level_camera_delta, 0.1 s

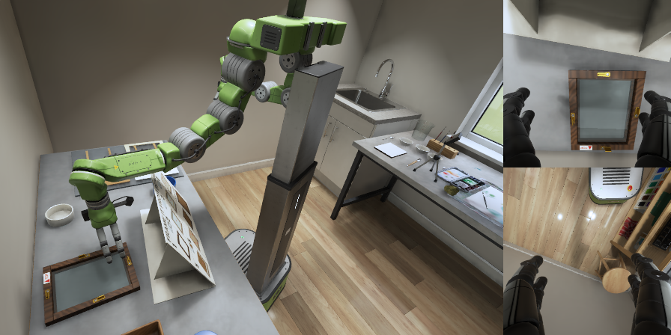R -74 646 1593, 0 100 0, -57 0 -82, 126, tips 18 -74 147, 18 74 147, -18 74 147, -18 -74 147. L -341 735 609, 8 100 4, 52 -1 -86, 126, tips 18 88 138, 18 -88 137, -18 -88 138, -18 88 138. Base. Camera 845, 8 55 83, 99 -15 0

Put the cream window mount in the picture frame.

R500500500500500500500i500500500m500500500 L478470558500501502500t500500500i500500500m500499500r500500500 B500500500
